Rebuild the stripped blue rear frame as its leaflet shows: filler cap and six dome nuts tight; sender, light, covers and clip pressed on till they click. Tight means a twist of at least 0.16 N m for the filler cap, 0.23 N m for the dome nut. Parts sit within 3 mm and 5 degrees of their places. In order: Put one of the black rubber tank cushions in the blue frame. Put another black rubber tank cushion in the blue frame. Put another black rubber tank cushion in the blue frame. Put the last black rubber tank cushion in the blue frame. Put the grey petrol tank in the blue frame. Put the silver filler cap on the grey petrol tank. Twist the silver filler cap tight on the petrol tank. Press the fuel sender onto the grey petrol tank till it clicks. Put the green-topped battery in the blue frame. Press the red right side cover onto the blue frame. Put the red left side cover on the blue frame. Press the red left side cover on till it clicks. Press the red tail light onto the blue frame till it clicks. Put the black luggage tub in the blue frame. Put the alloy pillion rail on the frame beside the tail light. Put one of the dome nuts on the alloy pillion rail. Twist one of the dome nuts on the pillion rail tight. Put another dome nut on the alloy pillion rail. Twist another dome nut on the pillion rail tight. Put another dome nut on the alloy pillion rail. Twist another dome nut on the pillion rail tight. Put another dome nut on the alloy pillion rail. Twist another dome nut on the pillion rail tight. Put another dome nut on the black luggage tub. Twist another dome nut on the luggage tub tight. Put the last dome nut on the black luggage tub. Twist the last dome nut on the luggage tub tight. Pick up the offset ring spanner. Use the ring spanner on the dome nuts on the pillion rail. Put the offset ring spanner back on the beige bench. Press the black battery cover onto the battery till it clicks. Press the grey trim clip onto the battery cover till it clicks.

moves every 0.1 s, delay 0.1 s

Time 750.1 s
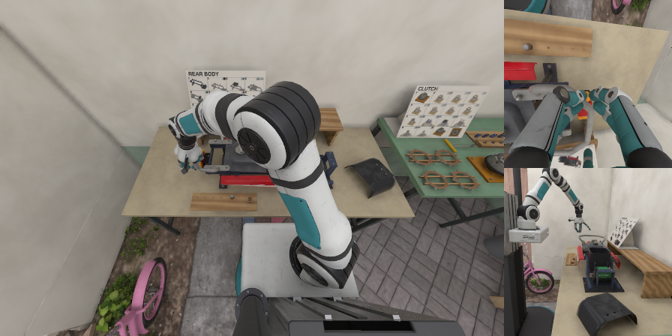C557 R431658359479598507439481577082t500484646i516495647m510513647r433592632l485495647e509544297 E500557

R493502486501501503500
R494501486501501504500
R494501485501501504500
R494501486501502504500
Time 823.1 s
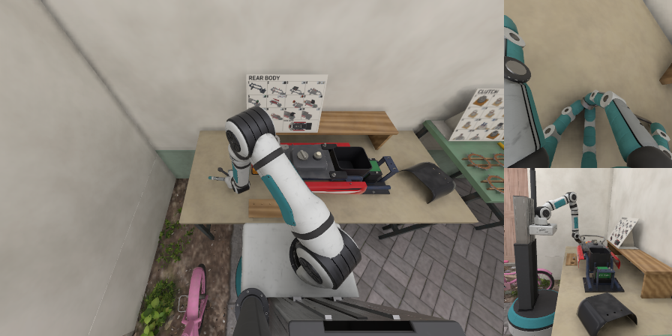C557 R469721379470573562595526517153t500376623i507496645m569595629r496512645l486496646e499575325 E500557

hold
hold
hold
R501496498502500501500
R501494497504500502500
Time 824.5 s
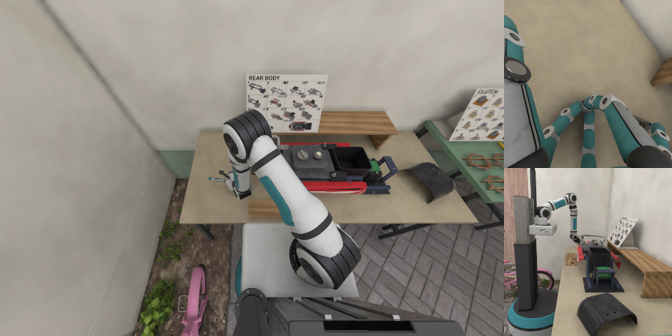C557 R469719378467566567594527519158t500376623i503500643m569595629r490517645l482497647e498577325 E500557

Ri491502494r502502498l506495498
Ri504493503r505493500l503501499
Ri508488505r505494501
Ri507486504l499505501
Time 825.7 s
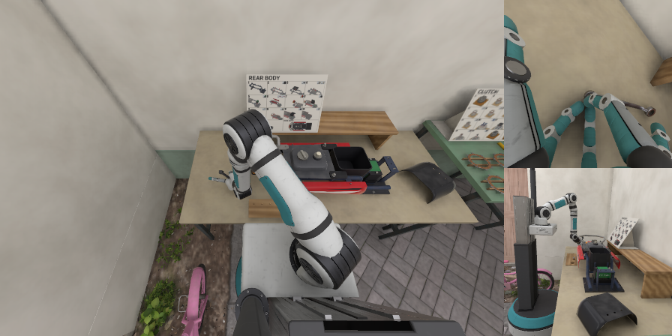C557 R469719378467566567594527519155t500376623i503498643m569595629r494514646l485496646e498577325 E500557

hold
hold
hold
hold
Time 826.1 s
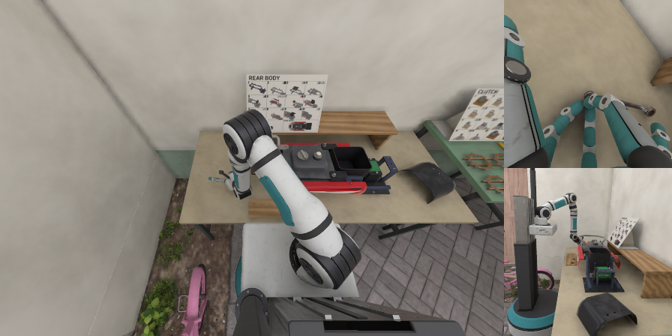C557 R469719378467566567594527519155t500376623i502499643m569595629r494514646l485495646e498577325 E500557

Ri509498504r500495500
Ri508498501r497497500
Ri508498501r497499500
Ri507498501r497502500
Ri507498500
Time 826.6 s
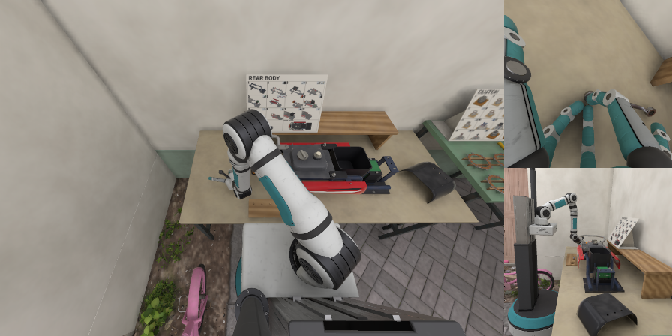C557 R469719378467566567594527519155t500376623i510497644m569595629r492512646l485495646e498577325 E500557

Ri507498500
Ri507497500
Ri509497501
Ri510497502
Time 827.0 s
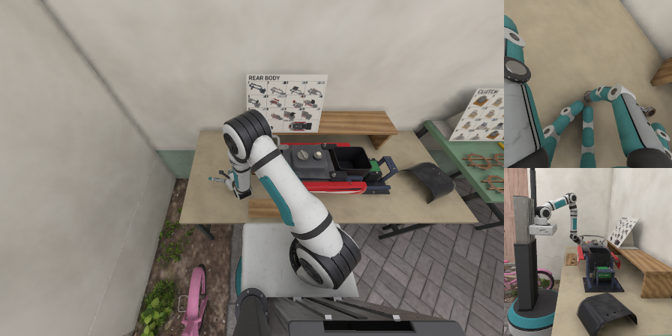C557 R469719378467566567594527519156t500376623i519494644m569595629r490513646l485495646e498577325 E500557

Ri511497502
hold
Ri505498501
R501499500499500500500
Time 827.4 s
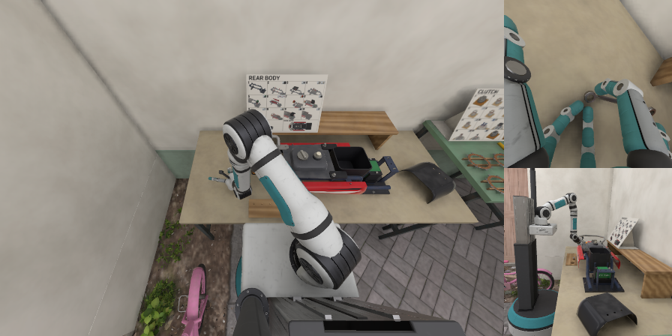C557 R469719378467566567594527519156t500376623i530491646m569595629r490513646l485495646e498577325 E500557

R501498501494499499500
R501496503488497497500
R501495504485496496500
R501496504485496495500
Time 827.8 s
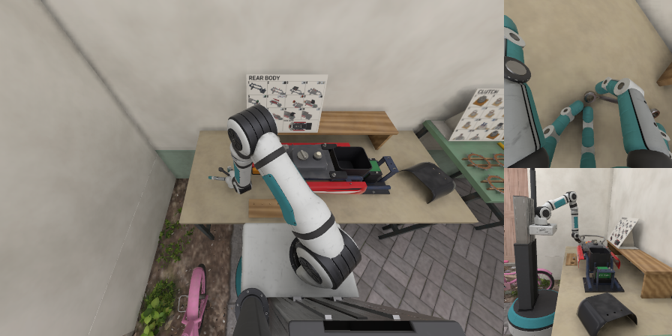C557 R469719379467575558595527518156t500376623i531490647m569595629r490513646l485495646e501573325 E500557

R500497503486495493500
R499497503487494491500
R499498503489494490500
R499498503490494489500
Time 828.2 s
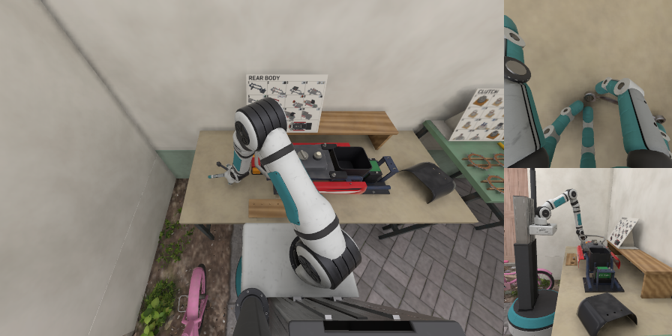C557 R469719380473588540596520521156t500376623i531490647m569595629r490513646l485495646e505568325 E500557

R499499503489493488500
R499500503489493488500
R499501502489494488500
R499502502489494488500
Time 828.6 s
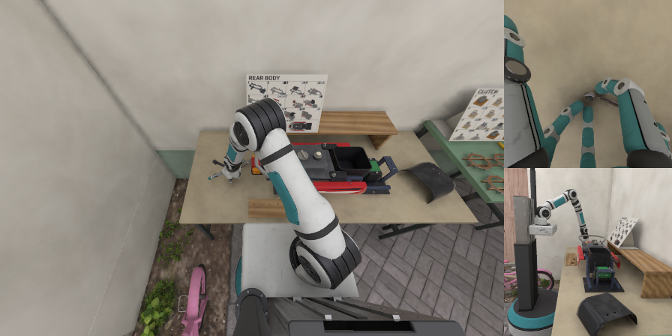C557 R469719381486596523596507528156t500376623i531490647m569595629r490513646l485495646e505569325 E500557

R499502503488493489500
R499502503488494490500
R500501501493496493500
hold
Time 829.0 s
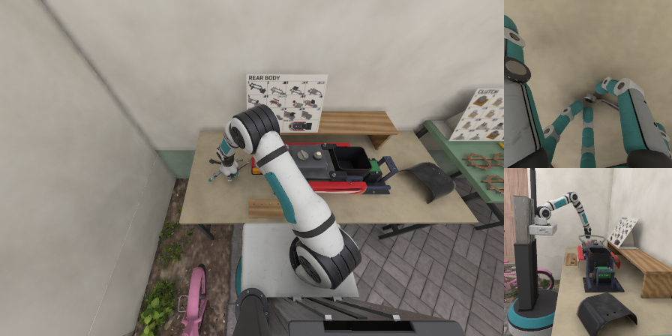C557 R468721381500600506593498536156t500376623i531490647m569595629r490513646l485495646e503575328 E500557

R501499499500500500500
hold
hold
R501502500499499499500
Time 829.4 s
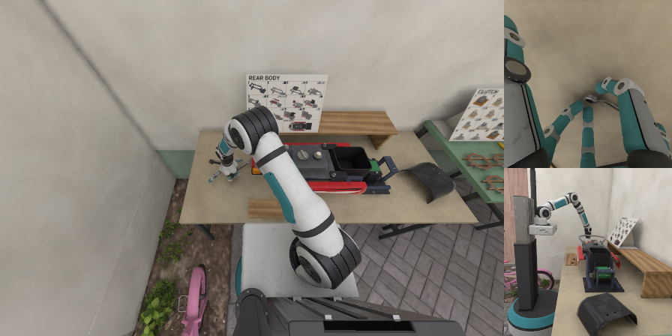C557 R468721381501600505593497537156t500376623i531490647m569595629r490513646l485495646e502576328 E500557

R501505501499498498500
R501504501
hold
hold
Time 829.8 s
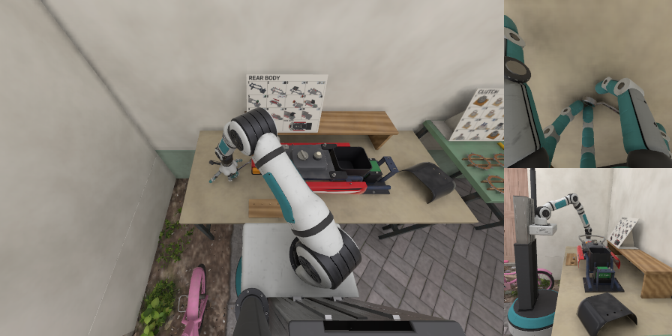C557 R468723382503600504592496538156t500376623i531490647m569595629r490513646l485495646e501578329 E500557

hold
Ri491503500
Ri493503501
Ri493503501
Ri492503500
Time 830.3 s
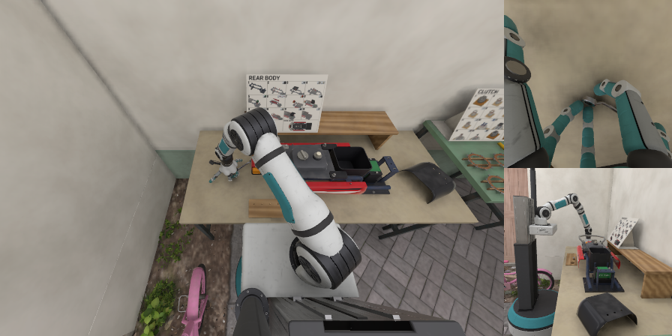C557 R468723382502600504592496538156t500376623i526492647m569595629r490513646l485495646e501578329 E500557

Ri491503499
hold
Ri496501499
hold
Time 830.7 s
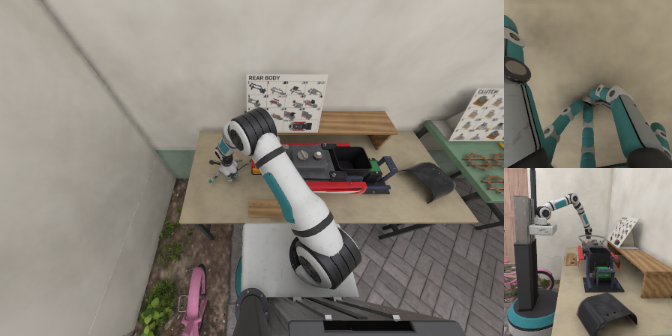C557 R468723382502600504592496538156t500376623i517495647m569595629r490513646l485495646e501578329 E500557

Ri498500499
Ri497500499
Ri496500498
Ri496501498
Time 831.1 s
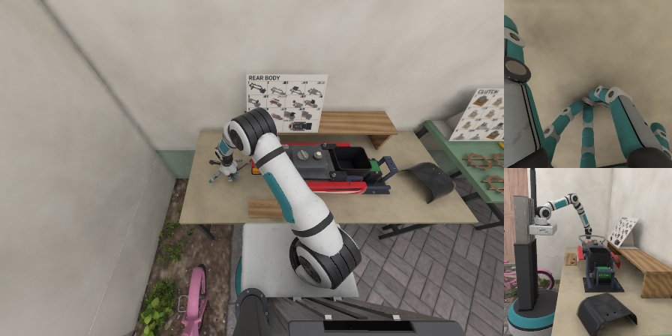C557 R468723382502600504592496538156t500376623i515495647m569595629r490513646l485495646e501578329 E500557

hold
R501499499501500501500i499501500
R502498498505500505500i501500501
R503498498510500509500i503500502l500499501
